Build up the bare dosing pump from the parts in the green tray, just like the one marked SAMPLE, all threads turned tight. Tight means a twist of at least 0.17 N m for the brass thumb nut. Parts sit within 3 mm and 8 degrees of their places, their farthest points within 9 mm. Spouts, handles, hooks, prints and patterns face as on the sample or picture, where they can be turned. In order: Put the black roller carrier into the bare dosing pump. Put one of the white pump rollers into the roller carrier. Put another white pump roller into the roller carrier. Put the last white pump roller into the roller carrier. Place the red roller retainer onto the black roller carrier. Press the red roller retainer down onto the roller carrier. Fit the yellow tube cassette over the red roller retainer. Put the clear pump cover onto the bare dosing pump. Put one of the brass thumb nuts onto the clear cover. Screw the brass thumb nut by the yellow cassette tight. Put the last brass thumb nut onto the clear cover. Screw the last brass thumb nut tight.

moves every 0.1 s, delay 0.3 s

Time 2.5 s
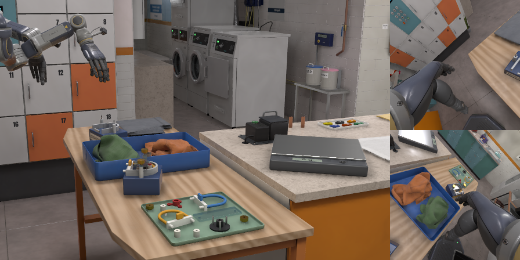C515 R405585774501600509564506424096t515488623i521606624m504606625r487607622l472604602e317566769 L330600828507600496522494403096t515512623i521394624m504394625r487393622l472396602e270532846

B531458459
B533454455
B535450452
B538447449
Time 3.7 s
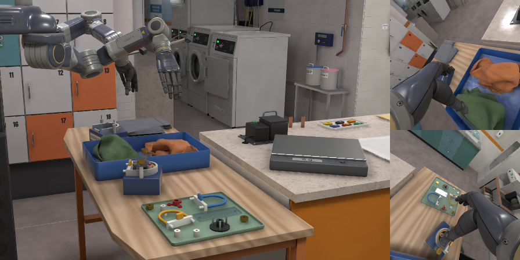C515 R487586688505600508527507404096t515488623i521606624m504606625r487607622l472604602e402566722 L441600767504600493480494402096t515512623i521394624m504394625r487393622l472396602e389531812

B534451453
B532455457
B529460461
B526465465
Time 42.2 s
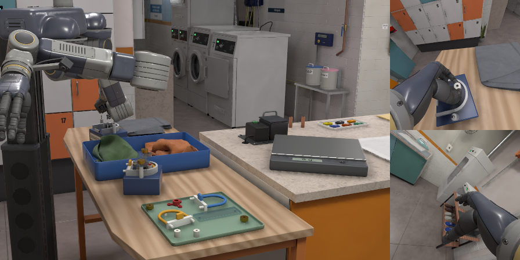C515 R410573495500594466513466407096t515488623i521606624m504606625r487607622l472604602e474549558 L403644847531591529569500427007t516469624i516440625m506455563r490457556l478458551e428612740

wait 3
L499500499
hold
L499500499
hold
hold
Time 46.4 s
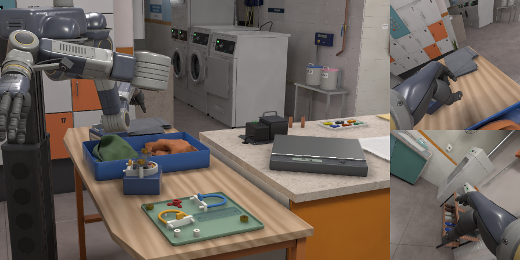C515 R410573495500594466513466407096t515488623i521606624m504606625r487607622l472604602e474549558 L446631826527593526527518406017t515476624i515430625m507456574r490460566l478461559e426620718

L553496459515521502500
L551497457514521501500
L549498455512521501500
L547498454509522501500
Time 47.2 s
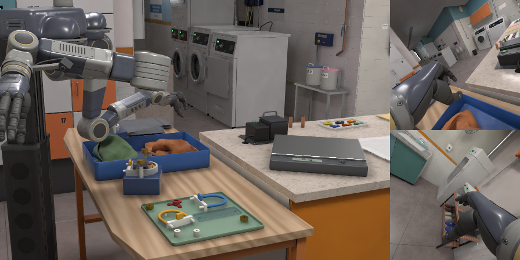C515 R410573495500594466513466407096t515488623i521606624m504606625r487607622l472604602e474549558 L494627790539582542468555423017t515476624i515430625m507456575r490460566l478461559e408623701

L532500443504524503500
L529499441504524502500
L525500440504524502500
L520500438504524502500
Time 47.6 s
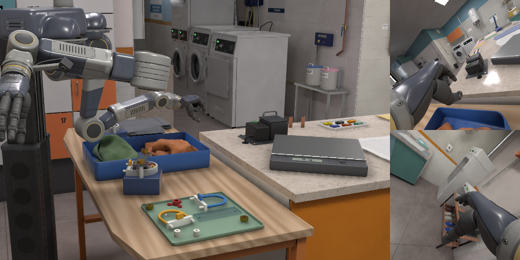C515 R410573495500594466513466407096t515488623i521606624m504606625r487607622l472604602e474549558 L512627767550581531442558443017t515476624i515430625m507456575r490460566l478461559e405622701

L516500437504524501500
L512500436505524501500
L508500435505524501500
L504501434504524501500
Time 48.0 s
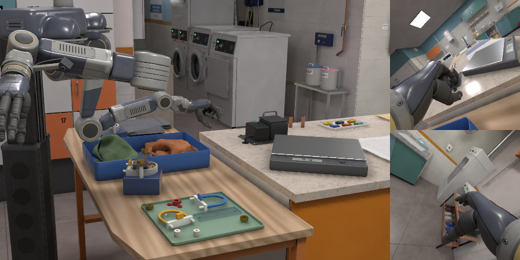C515 R410573495500594466513466407096t515488623i521606624m504606625r487607622l472604602e474549558 L523626739556581518424558471017t515476624i515430625m507456575r490460566l478461559e403622702

L500501435504524501500
L497501435505524501500
L493501435505524504500
L490502434506523507500
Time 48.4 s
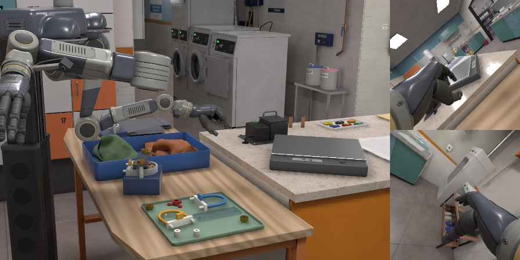C515 R410573495500594466513466407096t515488623i521606624m504606625r487607622l472604602e473549558 L528627710558581503419558504017t515476624i515430625m507456575r490460566l478461559e403622703

L488502434507523509500
L486504435509523511500
L483505436511522511500
L481506436512521511500
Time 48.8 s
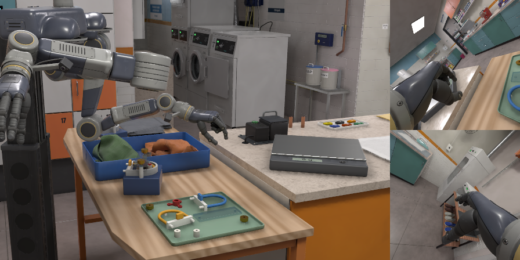C515 R410573495500594466513466407096t515488623i521606624m504606625r487607622l472604602e473549558 L525628680552585491423551538017t515476624i515430625m507456575r490460566l478461559e406623705

L478507437512521510500
L476509438512521508500
L474512439512521506500
L473514440511520504500e533490487
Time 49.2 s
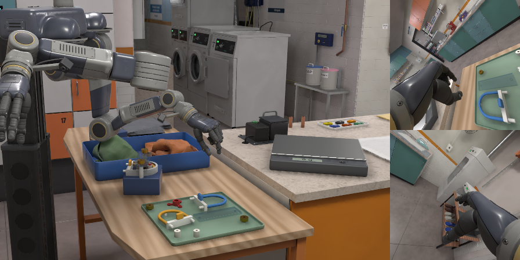C515 R410573495500594466513466407096t515488623i521606624m504606625r487607622l472604602e474549558 L517631651534594491434530569017t515476624i515430625m507456575r490460566l478461559e420622705

L472518442509519502500
L471521446508518500500
L472524451505517499500
L476527458503514499500
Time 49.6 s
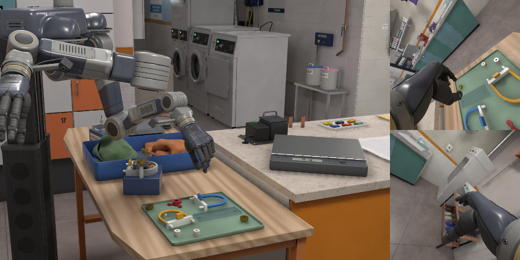C515 R410573495500594466513466407096t515488623i521606624m504606625r487607622l472604602e473549558 L506636624523597500457510590017t515476624i515430625m507456575r490460566l478461559e436619699

L480530467501511499500
L484531475500509499500
L489530484499506499500
L492528490499503499500
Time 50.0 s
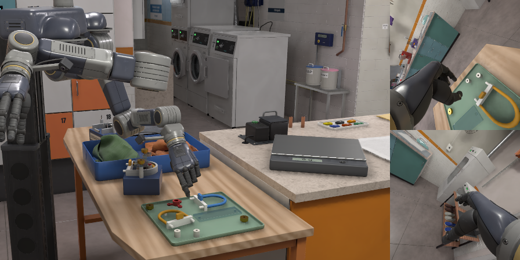C515 R410573495500594466513466407096t515488623i521606624m504606625r487607622l472604602e473549558 L494647603524597505481500598017t515476624i515430625m507456575r490460566l478461559e443615692

L495524496
L498518499499501500500
L499512501
L499507501
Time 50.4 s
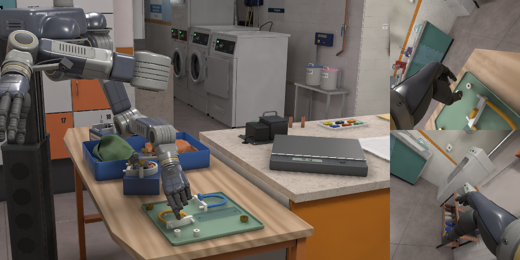C515 R410573495500594466513466407096t515488623i521606624m504606625r487607622l472604602e473549558 L490659594525597503490499600017t515476624i515430625m507456575r490460566l478461559e443614688

L499503501
hold
hold
hold
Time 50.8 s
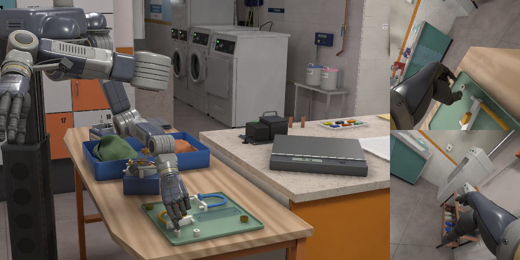C515 R410573495500594466513466407096t515488623i521606624m504606625r487607622l472604602e473549558 L489666593525597502492500600017t515476624i515430625m507456575r490460566l478461559e442615688

hold
L499499502
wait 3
L500505501
L500511501
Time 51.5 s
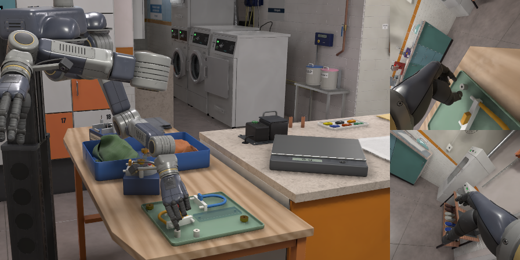C515 R410573495500594466513466407096t515488623i521606624m504606625r487607622l472604602e473549558 L489667594526597502491500600017t515476624i515430625m507456575r490460566l478461559e442615688

L499513501
L499512501
L499508502
hold
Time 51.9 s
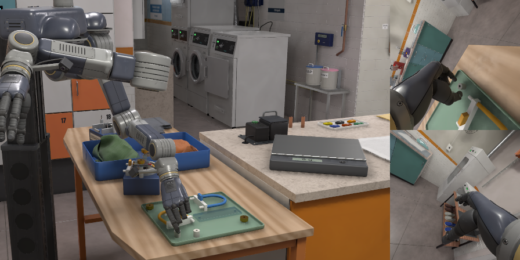C515 R410573495500594466513466407096t515488623i521606624m504606625r487607622l472604602e473549558 L489670594525597502491500600017t515476624i515430625m507456575r490460566l478461559e442615688

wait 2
Lt500496500i500505500
hold
Lt500496500i500505500
Lt500497500i500505500
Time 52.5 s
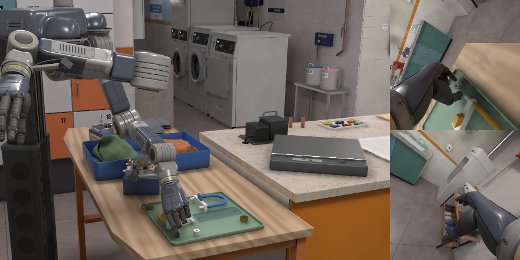C515 R410573495500594466513466407096t515488623i521606624m504606625r487607622l472604602e473549558 L489673594526597502491500600017t515476624i515430625m507456575r490460566l478461559e442615688

Lt500497500i500505500
Lt500497500i501505500
Lt500497500i501505500
Lt500499500i500503499m500500499
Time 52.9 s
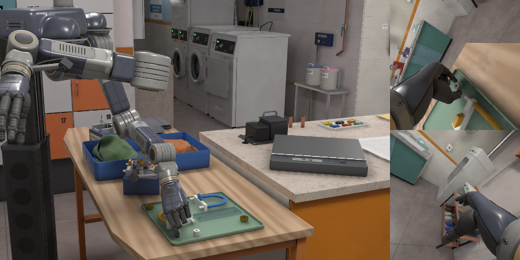C515 R410573495500594466513466407096t515488623i521606624m504606625r487607622l472604602e473549558 L489673594526597502491500600010t515471624i515436625m507456575r490460566l478461559e442615688

Lt501494499i501506498m500500498r500500498l501499499
Lt501492497i501508497m500500497r500500497l501499497
L499495500i501507498m500500497
L499487500t501491498i501508498m500500497r500500497l501500497
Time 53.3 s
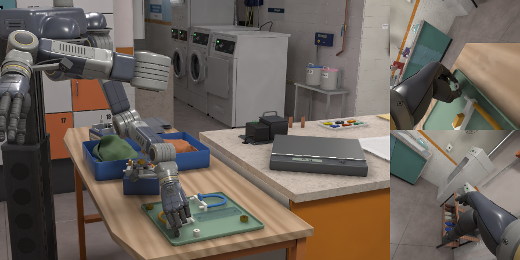C515 R410573495500594466513466407096t515488623i521606624m504606625r487607622l472604602e473549558 L489673594526597502491500600007t515470624i516440626m507456575r490460566l478461559e442615688

L500473502m500500497r500500497
L502459506500499500500m500500497l500500498
L507451515500497500500m500500497r500500497l500500498
L514449528500494500500
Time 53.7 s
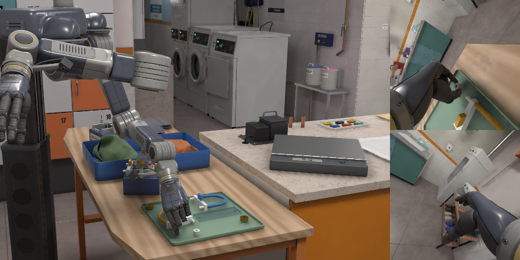C515 R410573495500594466513466407096t515488623i521606624m504606625r487607622l472604602e473549558 L489670594526597502492500600006t515469624i516440625m507456571r490460563l479460556e442615688

L521454540498491499500m500500497r500499497l500499498
L525462549497490499500
L527470555496489499500m500500497l500499498
L527476558494488498500
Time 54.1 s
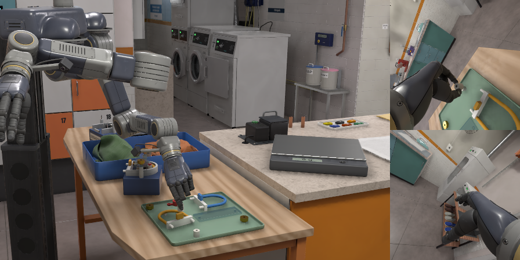C515 R410573495500594466513466407096t515488623i521606624m504606625r487607622l472604602e473549558 L493651600526597503487500599006t515469624i516440626m507456568r490460559l479460554e442615691

L525481560493487496500m500499498r500499499l500499499
L524484562492487495500
L524487563491486494500
L522489564491486493500m500500499r500498499
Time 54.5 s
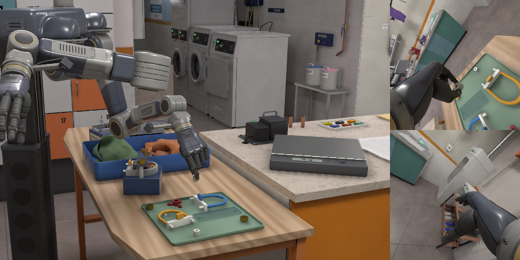C515 R410573495500594466513466407096t515488623i521606624m504606625r487607622l472604602e473549558 L503638619527596501473507596006t515469624i516440626m507456565r490459557l478459552e437619700

L520491564491486492500
L518493565491486491500
L516494566492486490500
L513495566493486490500
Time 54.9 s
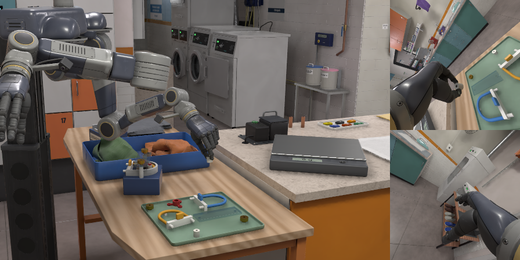C515 R410573495500594466513466407096t515488623i521606624m504606625r487607622l472604602e473549558 L516631649537593494454524585006t515469624i516440626m507455563r490458556l478458551e424622706

L510497566495485491500
L508497566497485493500
L506498566498485495500
L503498566499484497500
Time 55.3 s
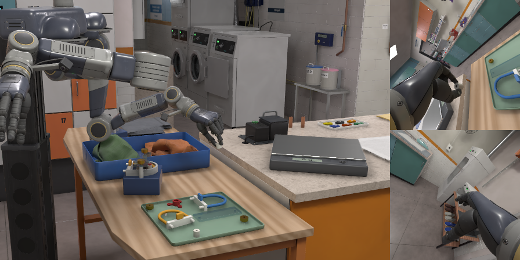C515 R410573495500594466513466407096t515488623i521606624m504606625r487607622l472604602e473549558 L524628677551586491442542570006t515469624i516440626m507455563r490457556l478458551e413623706

L499499566500484499500
L496498566501484500500
L492499566501484500500
L487499565501484500500
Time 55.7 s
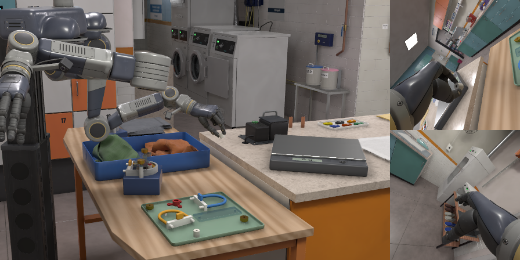C515 R410573495500594466513466407096t515488623i521606624m504606625r487607622l472604602e473549558 L527627707559581501431549553006t515469624i516440626m507455563r490457556l478458551e411623704

L483499564501485500500
L479500563501485500500
L475500561501484501500
L471500559501484501500
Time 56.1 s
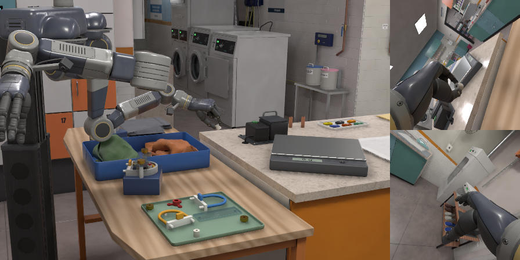C515 R410573495500594466513466407096t515488623i521606624m504606625r487607622l472604602e473549558 L524626736557581516420549536006t515469624i516440626m507455563r490457556l478458551e413623704

L467500557501484500500
L463500555501485500500
L460500553501485501500
L457500551501484501500
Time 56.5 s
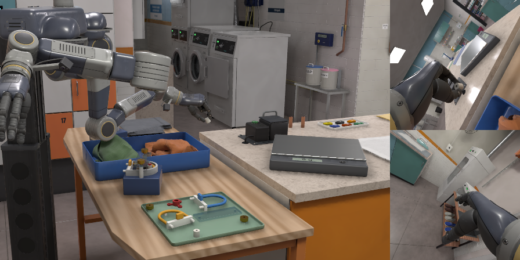C515 R410573495500594466513466407096t515488623i521606624m504606625r487607622l472604602e473549558 L514626763551581529414548517006t515469624i516440626m507455563r490457556l478458551e415623705

L454501548500484502500
L452501546499484504500
L450501544497484506500
L449501541496484508500
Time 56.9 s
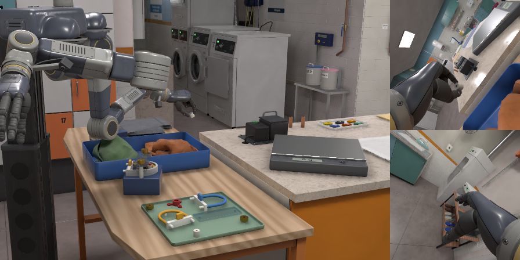C515 R410573495500594466513466407096t515488623i521606624m504606625r487607622l472604602e473549558 L497626787542581541412547497006t515469624i516440626m507455563r490457556l478458551e417623706

L447502539494483509500
L446502538493483509500
L445502536492484509500
L443503534491484509500
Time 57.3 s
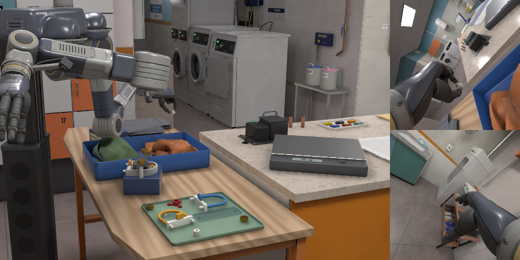C515 R410573495500594466513466407096t515488623i521606624m504606625r487607622l472604602e474549558 L475627807524585546412539474006t515469624i516440626m507455563r490457556l478458551e421622711

L442504533491484509500
L441505531491484508500
L441506529492485506500
L441507527493486505500
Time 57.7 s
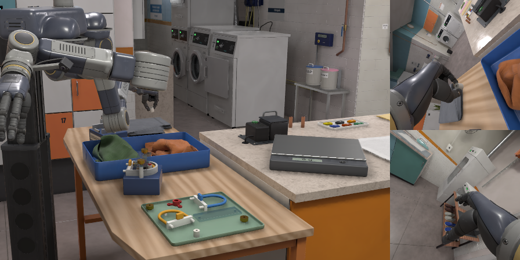C515 R410573495500594466513466407096t515488623i521606624m504606625r487607622l472604602e474549558 L453628821504592540416525452006t515469624i516440626m507455563r490457556l478458551e427619723

L443508524494487504500
L446508521495488503500
L452509518497490502500
L458511515498491501500
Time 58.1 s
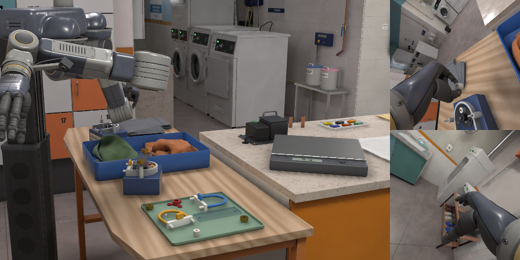C515 R410573495500594466513466407096t515488623i521606624m504606625r487607622l472604602e474549558 L424632835485596525430507429006t515469624i516440626m507455563r490457556l478458551e428613738

L465513512499493501500
L472514509500495501500
L479515506500496501500
L488516503
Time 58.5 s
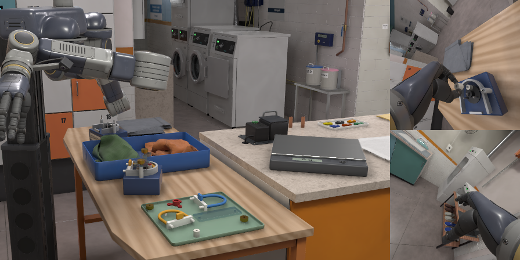C515 R410573495500594466513466407096t515488623i521606624m504606625r487607622l472604602e474549558 L403636843480597516442501419006t515469624i516440626m507455563r490457556l478458551e423608749

L494514501500499500500
L498510500
L499505500
hold
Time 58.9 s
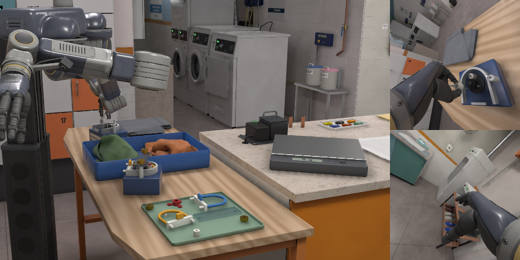C515 R410573495500594466513466407096t515488623i521606624m504606625r487607622l472604602e474549558 L394642846478597513447499416006t515469624i516440626m507455563r490457556l478458551e420606751

hold
hold
hold
L499500499
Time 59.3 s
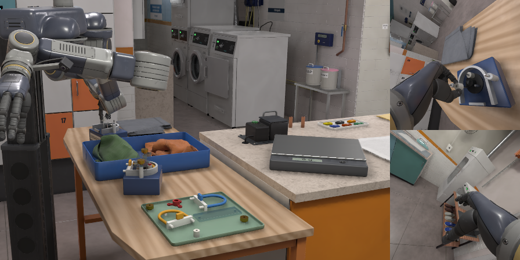C515 R410573495500594466513466407096t515488623i521606624m504606625r487607622l472604602e474549558 L393646846478597513447499415006t515469624i516440626m507455563r490457556l478458551e419606751

L499500498
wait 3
L499504500
L499508500
L499510500t502491497
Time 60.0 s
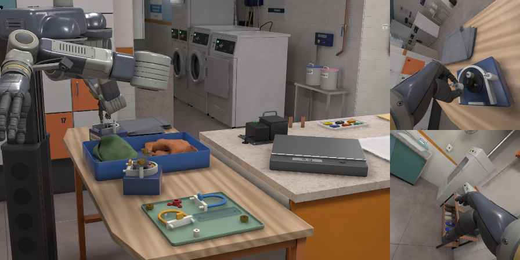C515 R410573495500594466513466407096t515488623i521606624m504606625r487607622l472604602e474549558 L393646846478597513447499415006t515469624i516440626m507455563r490457556l478458551e420607751

L499511500
L499512500
L499511499
L499510499
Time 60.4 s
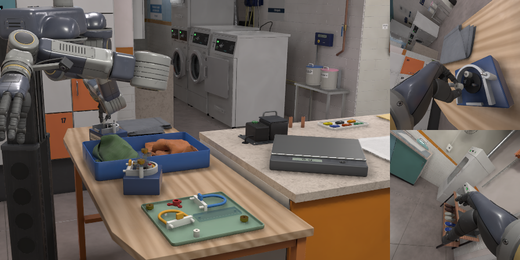C515 R410573495500594466513466407096t515488623i521606624m504606625r487607622l472604602e474549558 L393649846478597513447499415006t515469624i516440626m507455563r490457556l478458551e419607750

L499509500
hold
L500501499
hold
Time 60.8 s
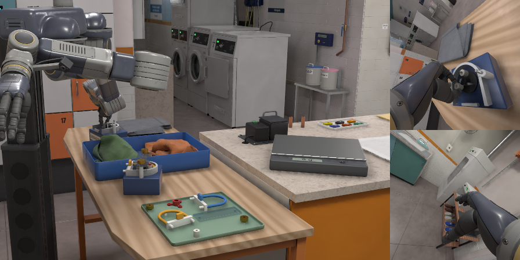C515 R410573495500594466513466407096t515488623i521606624m504606625r487607622l472604602e474549558 L393655846478597513447499415006t516469624i516440626m507455563r490457556l478458551e419608750

hold
Lt501494499i501506498
L499499500500501500500t500498500i500502500
L499499500500502500500t500501500i500499500
Lt500502500i500498500
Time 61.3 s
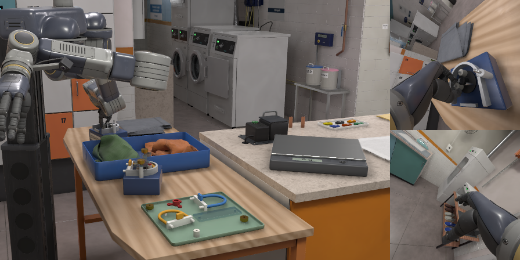C515 R410573495500594466513466407096t515488623i521606624m504606625r487607622l472604602e474549558 L393655846478597513447500415006t516469624i516440626m507455563r490457556l478458551e419608749

Lt500503500i500497500
Lt500504500i499496500
Lt500504500i499493500m500501505r500502504l500502504
Lt500502500m500501504l500501503
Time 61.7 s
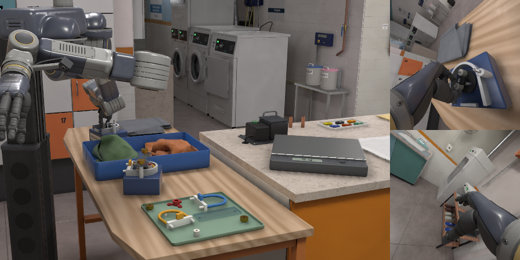C515 R410573495500594466513466407096t515488623i521606624m504606625r487607622l472604602e474549558 L393655846478597514445499416009t516470624i515439626m507455563r490457556l478458551e418608750

Lm499501507r500502507l501502506
L499498500t500501500m499500504r500500504
L499492499m500499504r500500504l500500503
L502482499m500500502l500500502
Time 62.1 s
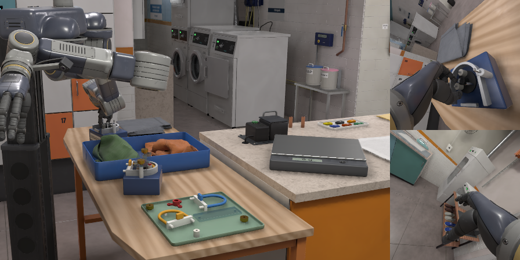C515 R410573495500594466513466407096t515488623i521606624m504606625r487607622l472604602e474549558 L393655846478597514445499416016t515475624i515432626m507456566r490459559l478460554e418608750

L513471495500502499500m500500502r500500502l500500502
L526462491500503498500m500500502
L540465485500505497500m500500502r500501501
L551472480501507496500m500500502
